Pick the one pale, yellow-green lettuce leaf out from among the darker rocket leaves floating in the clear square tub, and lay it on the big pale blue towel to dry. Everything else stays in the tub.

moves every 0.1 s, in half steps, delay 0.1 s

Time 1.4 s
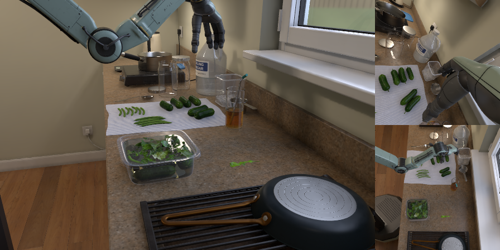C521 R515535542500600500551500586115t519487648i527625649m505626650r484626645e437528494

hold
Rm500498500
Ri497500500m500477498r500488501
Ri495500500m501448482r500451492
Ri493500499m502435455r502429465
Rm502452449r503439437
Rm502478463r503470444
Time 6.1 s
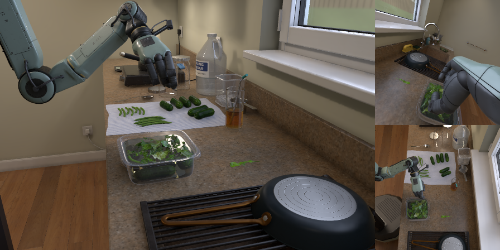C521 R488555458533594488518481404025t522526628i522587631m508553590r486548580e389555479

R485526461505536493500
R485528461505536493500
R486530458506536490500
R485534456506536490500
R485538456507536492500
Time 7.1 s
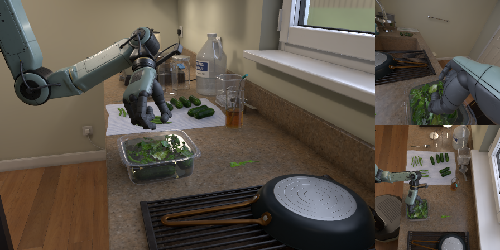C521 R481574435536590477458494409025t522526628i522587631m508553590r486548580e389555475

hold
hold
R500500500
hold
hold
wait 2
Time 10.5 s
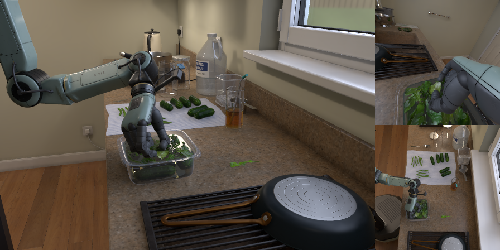C521 R481588428536591478459494409018t522529629i523580630m508553586r486549577e384556473

R499462503r500501497
R499452507500494500500i501496499
R500446513501488502500
R500454518498486501500m500500499
R503468519500490500500
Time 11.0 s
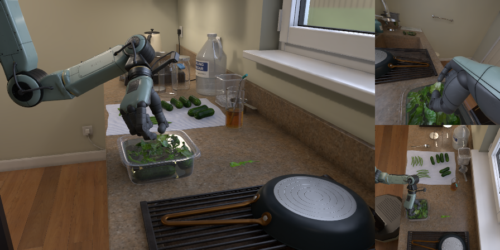C521 R481576430538590480466494406016t522531629i523580631m508553583r486549573e385556474

R501482515500494500500
hold
R501500502
hold
hold
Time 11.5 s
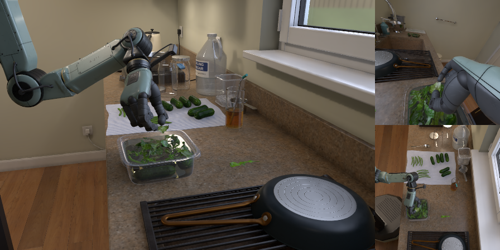C521 R481573433538590481470493405016t522531629i523580631m508553582r486549573e384556474

R501500511500496500500
R502498528500492500500
R502498550500486500500
R506498571500480500500
R509498587500476500500
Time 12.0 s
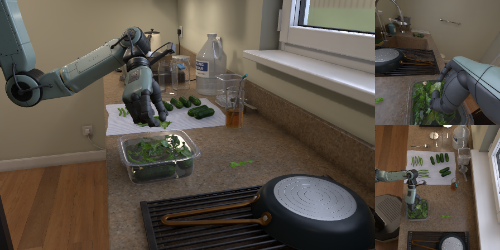C521 R482573441540590484477493403016t522531629i523580631m508553582r486549573e383556475

R509498596502472499500
R509500600503468501500
R510500602501466502500
R510502602502466499500
R510506602502466499500
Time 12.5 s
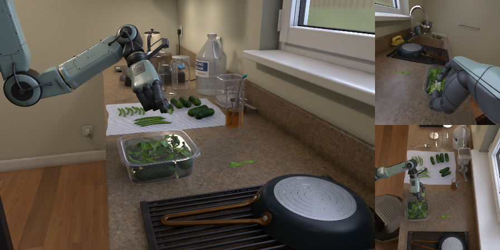C521 R484572468542591495505492400016t522531629i523580631m508553582r486549573e379557477

R511508599503466501500
R512510601503468501500
R512514601502468499500
R511520599502468499500
R511526599503470501500
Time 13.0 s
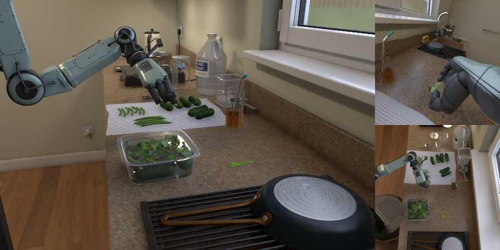C521 R487575496542591508534492406016t522531629i523580631m508553582r486549573e378557479

R510530598503470501500
R510540593502472499500
R510552589502474499500
R509558578502478499500
R507562565504482500500
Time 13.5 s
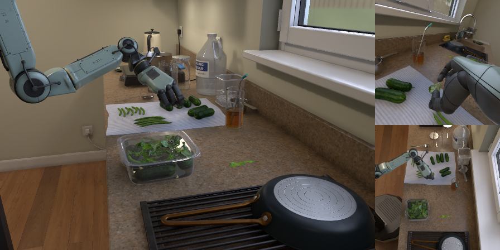C521 R489586522538591518556493418016t522531629i523580631m508553582r486549573e380556483

R506558548503488501500
R503548530502492499500
R502536517502494499500
R501528511
R501516506
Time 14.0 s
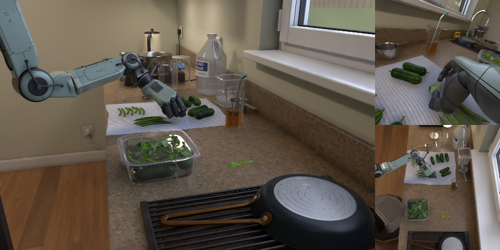C521 R490600532536591522563493423016t522531629i523580631m508553582r486549573e381556485

hold
hold
R500500500t500502500i500498500
Rt500500501i500501501m500500504r500499503
Rt500503501i500498501m500500508r500499507
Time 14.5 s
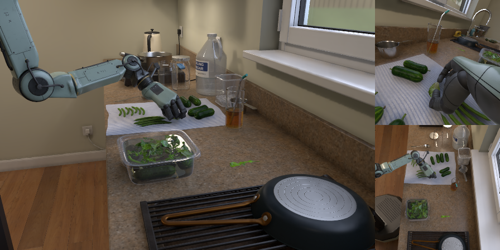C521 R490601533536590522564494423012t522533628i524576630m508553582r486549573e381556485

R500500500t500505500i500496500m500500507r500499506
Rt500505500i500495500
Rt500504500i501495500
Rt500503500i501495500
Ri501495500
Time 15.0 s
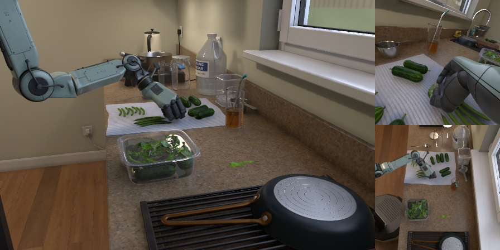C521 R490601533536590523564494423005t523538629i524571631m508553590r486548580e381556485

Rt500501500i500498500
Rt500496500i499509500
R500502500t500492500i498513500
R500496500t500489500i498515500
R500484500t500490500i498512500
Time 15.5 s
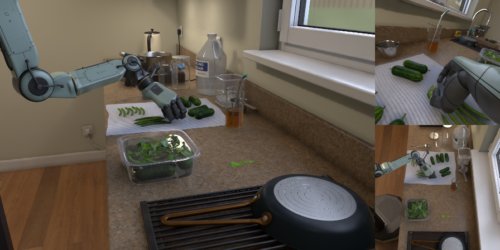C521 R490601533536590522564494423011t523535629i524578631m508553590r486548580e381556485

R497468499t500491501i499509500
R496454497t499494500
R491438495
R483424493
R477422489
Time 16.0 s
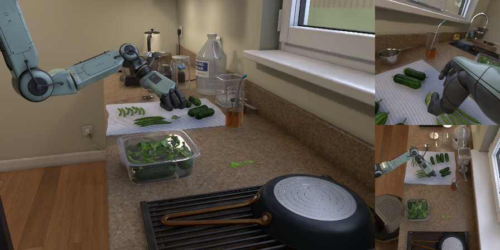C521 R489589532537590523563494423028t522524629i522589631m508553590r486548580e381556485

R474428488
R477444489
R482462491
R488480495
R495492498
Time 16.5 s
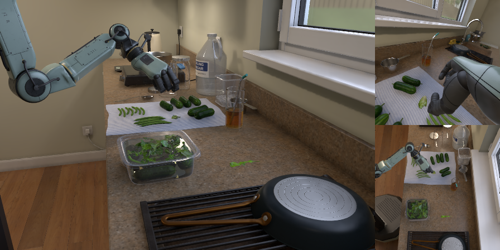C521 R483573529537590523563494423028t522524629i522589631m508553590r486548580e379556484

hold
hold
hold
hold
hold
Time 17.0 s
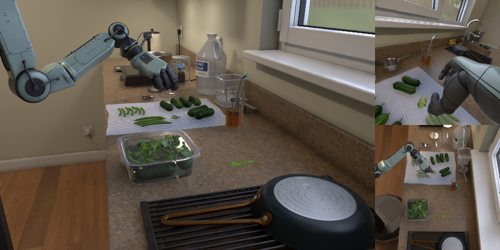C521 R482573529536590522564494423028t522524629i522589631m508553590r486548580e379556484

hold
hold
hold
hold
hold
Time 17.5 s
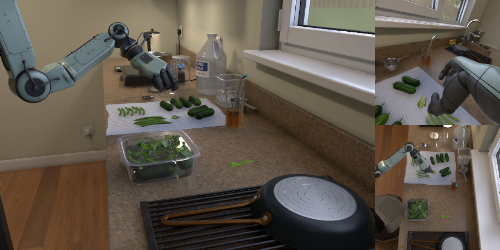C521 R482573529536590522564494423028t522524629i522589631m508553590r486548580e379556484

hold
hold
hold
hold
hold
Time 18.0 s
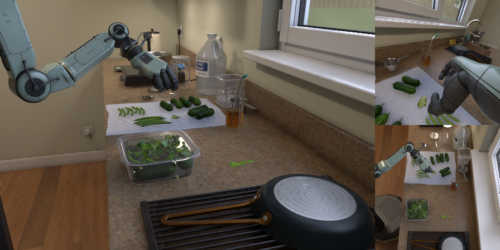C521 R482573529536590522564494423028t522524629i522589631m508553590r486548580e379556484

done
